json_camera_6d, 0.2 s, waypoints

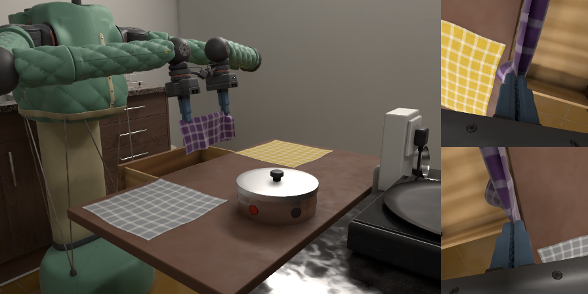R -107 -91 1182, 13 98 15, 74 0 -68, 2. L 16 -132 1316, 13 98 15, -74 0 67, 2. Base. Camera 1146, -2 -97 -26
{"right": {"position": [-0.107, -0.091, 1.182], "rotation": [0.663, -0.202, 0.721, 0.736, 0.003, -0.677], "gripper": 0.002}, "left": {"position": [0.016, -0.132, 1.316], "rotation": [-0.660, 0.202, -0.724, -0.739, -0.003, 0.673], "gripper": 0.002}, "base": [0.000, 0.000, 0.000]}

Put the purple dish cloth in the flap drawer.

{"right": {"position": [-0.116, -0.082, 1.204], "rotation": [0.663, -0.200, 0.721, 0.733, -0.023, -0.680], "gripper": 0.003}, "left": {"position": [0.008, -0.122, 1.340], "rotation": [-0.660, 0.200, -0.724, -0.736, 0.022, 0.677], "gripper": 0.003}, "base": [0.000, 0.000, 0.000]}
